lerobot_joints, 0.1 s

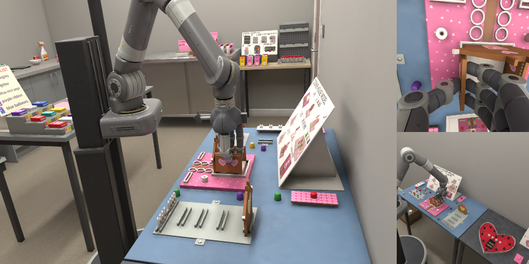R joints 32 24 -9 115 -1 51 -139, 437 -277 94, 3 10 -99, 24 97 10, 2, tips 0 -15 175, 30 10 178, 0 11 178, -30 11 178. Torso joints 756. Base. Camera 410 -1261 546, -6 94 -34, 100 4 -9
{"j1.pos": 31.8, "j2.pos": 23.8, "j3.pos": -8.9, "j4.pos": 115.4, "j5.pos": -0.8, "j6.pos": 51.5, "j7.pos": -138.9, "grip.pos": 1, "thumb_x.pos": 0.0, "thumb_y.pos": -14.6, "thumb_z.pos": 175.3, "index_x.pos": 30.3, "index_y.pos": 10.4, "index_z.pos": 177.6, "middle_x.pos": 0.0, "middle_y.pos": 10.6, "middle_z.pos": 177.8, "ring_x.pos": -30.3, "ring_y.pos": 11.0, "ring_z.pos": 177.7, "t1.pos": 756.0, "forward.pos": 0.0, "left.pos": 0.0, "turn_left.pos": 0.0}

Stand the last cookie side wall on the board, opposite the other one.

{"j1.pos": 31.3, "j2.pos": 23.6, "j3.pos": -8.8, "j4.pos": 115.9, "j5.pos": -0.7, "j6.pos": 51.1, "j7.pos": -138.2, "grip.pos": 0, "thumb_x.pos": 0.0, "thumb_y.pos": -2.1, "thumb_z.pos": 170.0, "index_x.pos": 30.3, "index_y.pos": 4.0, "index_z.pos": 175.4, "middle_x.pos": 0.0, "middle_y.pos": 4.1, "middle_z.pos": 175.5, "ring_x.pos": -30.3, "ring_y.pos": 4.4, "ring_z.pos": 175.3, "t1.pos": 756.0, "forward.pos": 0.0, "left.pos": 0.0, "turn_left.pos": 0.0}
